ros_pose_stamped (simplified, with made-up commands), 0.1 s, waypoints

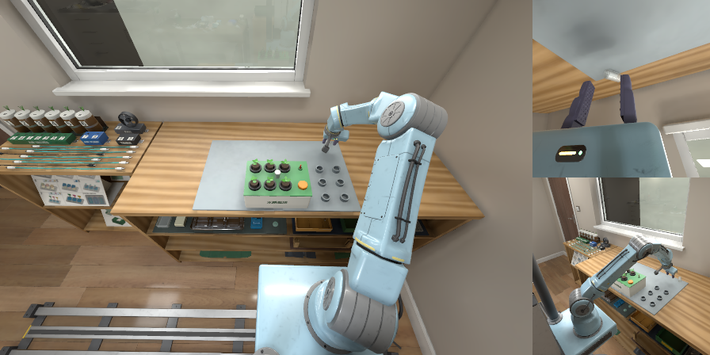R 728 -76 105, 36 3 -93, 13 99 8, 40. Base. Camera 16 187 698, 63 2 -78, 3 -100 0
pose: {position: {x: 0.7278, y: -0.0756, z: 0.1053}, orientation: {x: 0.070, y: 0.981, z: 0.027, w: 0.181}}
gripper: {position: 0.0402}
base: {forward: 0.0000, left: 0.0000, turn_left: 0.000}

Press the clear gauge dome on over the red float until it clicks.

pose: {position: {x: 0.7669, y: -0.0948, z: 0.0959}, orientation: {x: -0.083, y: 0.977, z: 0.044, w: 0.193}}
base: {forward: 0.0000, left: -0.0005, turn_left: 0.000}
